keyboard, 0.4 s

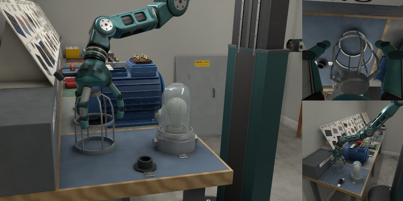R -154 289 867, 0 100 0, 23 0 97, 125, tips 0 -71 153, 62 36 153, -61 35 153. Base. Camera 387, 0 27 96, 100 -2 0

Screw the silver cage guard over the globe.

> a1 f7
